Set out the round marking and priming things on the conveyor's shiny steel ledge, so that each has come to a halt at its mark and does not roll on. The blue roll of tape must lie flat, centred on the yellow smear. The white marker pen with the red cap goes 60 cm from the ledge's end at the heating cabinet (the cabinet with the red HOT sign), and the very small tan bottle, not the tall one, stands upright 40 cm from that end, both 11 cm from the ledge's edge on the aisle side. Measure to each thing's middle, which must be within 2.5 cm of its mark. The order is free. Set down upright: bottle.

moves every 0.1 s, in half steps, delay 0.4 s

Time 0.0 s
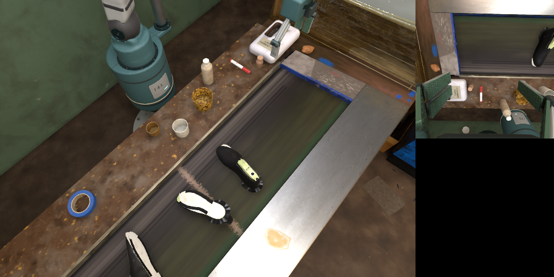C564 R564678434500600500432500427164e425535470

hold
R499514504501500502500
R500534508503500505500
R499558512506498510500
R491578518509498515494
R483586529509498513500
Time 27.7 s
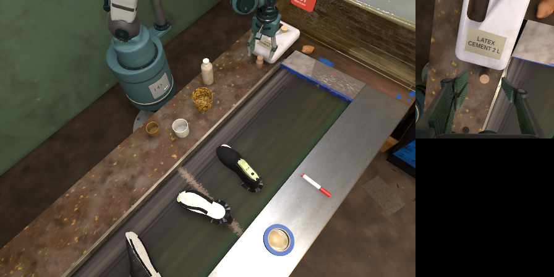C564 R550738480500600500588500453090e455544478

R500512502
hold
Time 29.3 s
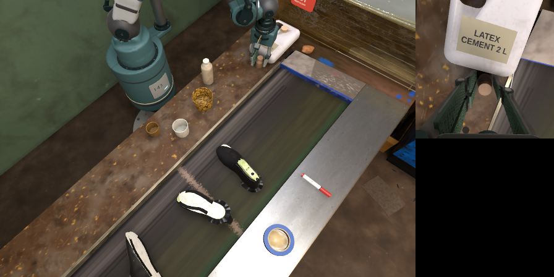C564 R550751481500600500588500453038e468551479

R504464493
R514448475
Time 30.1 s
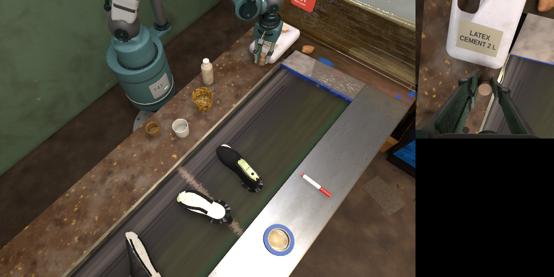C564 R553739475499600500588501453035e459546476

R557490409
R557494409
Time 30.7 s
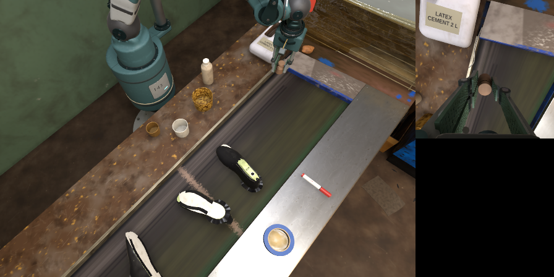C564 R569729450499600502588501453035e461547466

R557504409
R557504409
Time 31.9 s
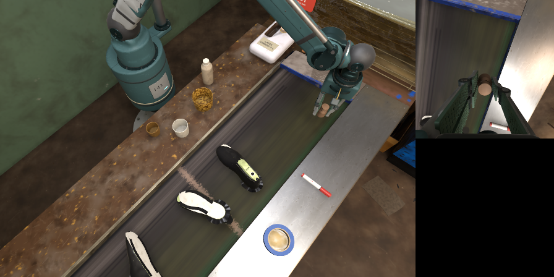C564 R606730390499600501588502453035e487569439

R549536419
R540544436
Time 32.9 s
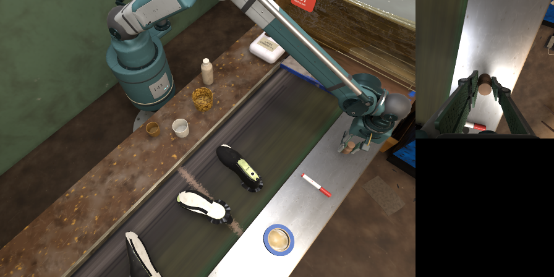C564 R630745353500600500588500453035e505597419

R500526498
R500518500500500500534
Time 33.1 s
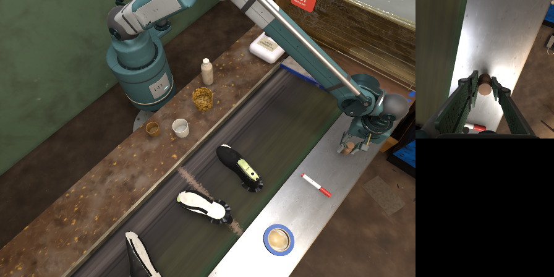C564 R630746353500600500588500453035e505597419

R500510500
hold
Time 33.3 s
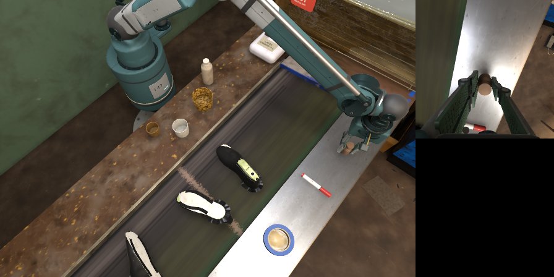C564 R629747353500600500588500453035e505598419

hold
hold
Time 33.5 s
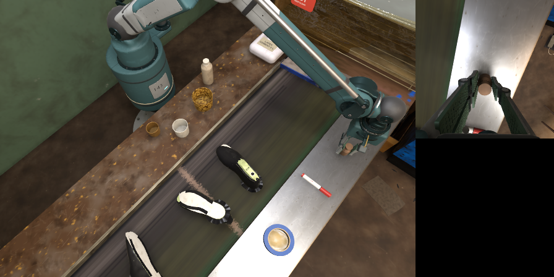C564 R630750353500600500588500453035e506599419

hold
hold
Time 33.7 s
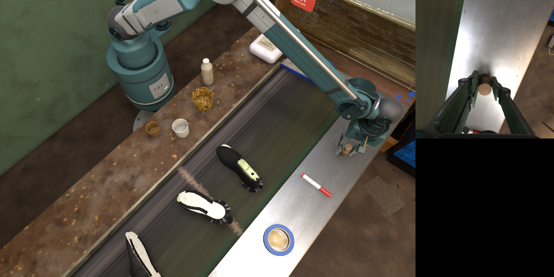C564 R630751353500600500588500453035e506600419

hold
R500478500
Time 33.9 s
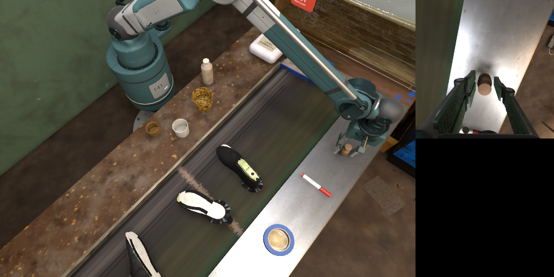C564 R630751353500600500588500453050e506600419

R500454500500500500513
R498428501
R495412503500500500540
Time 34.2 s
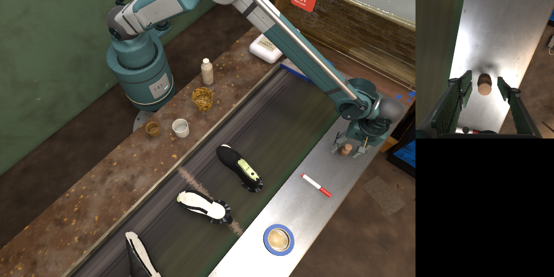C564 R630751353500600500588500453070e506600419

R484402515500500500540
R473408526500500500540
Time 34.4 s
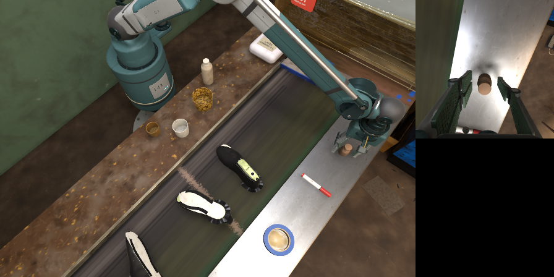C564 R630749353500600500588500453070e506599419

R459420539500500500540
R452438544500500500540
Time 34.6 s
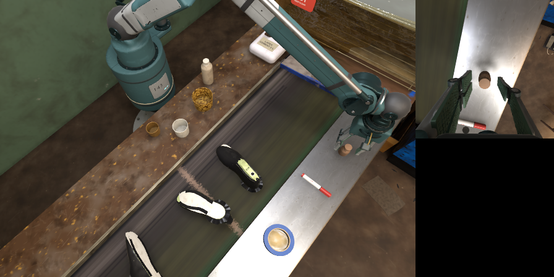C564 R630742353500600500588500453070e504595420

R457458539500500500540
R470476530502500500540
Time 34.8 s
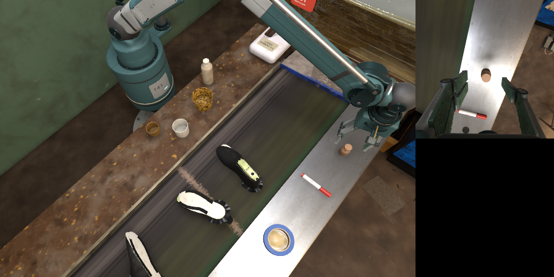C564 R628730355500600500588500453103e500589422

R486490517501500502530
hold
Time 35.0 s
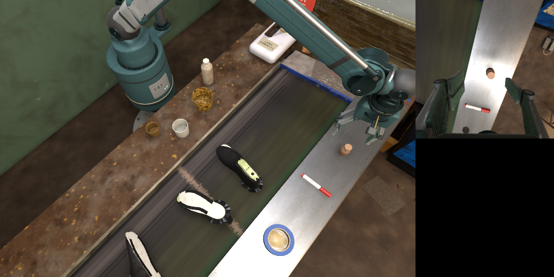C564 R624721359500600500588500453110e494581426

hold
hold
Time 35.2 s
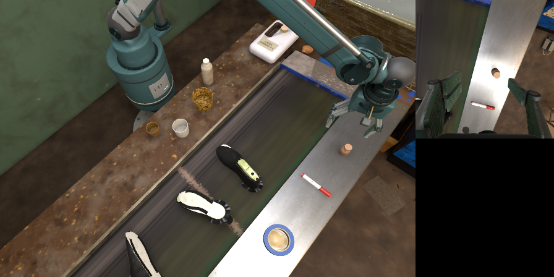C564 R619716363501600499588499453134e489574430

hold
hold
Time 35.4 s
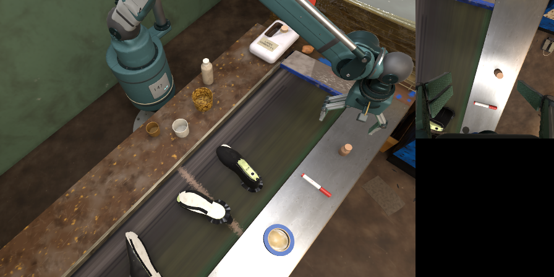C564 R617715365501600500588499453161e487572431

hold
hold
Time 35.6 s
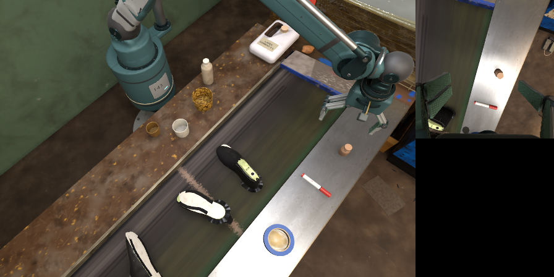C564 R617715365500600500588500453164e487573431

hold
hold
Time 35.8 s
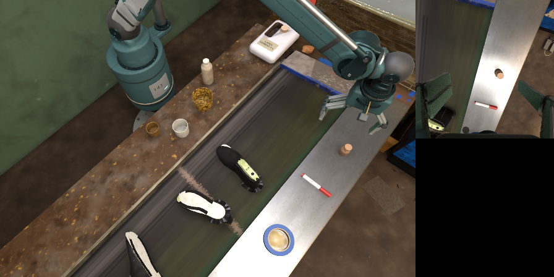C564 R617715365500600500588500453164e488573431

hold
hold
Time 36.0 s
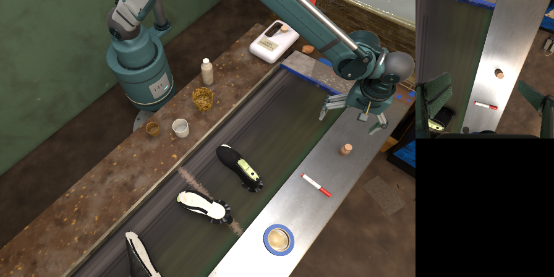C564 R617715365500600500588500453164e488573431

hold
hold
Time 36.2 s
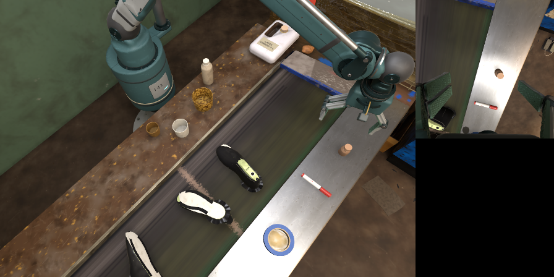C564 R617715365500600500588500453164e488573431

hold
hold
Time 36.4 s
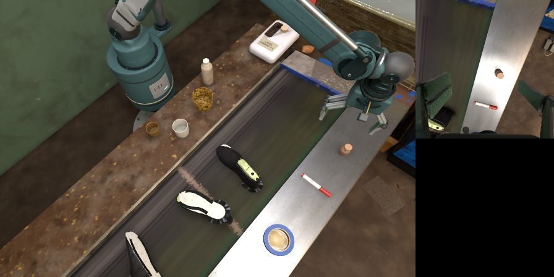C564 R617715365500600500588500453164e488573431

done
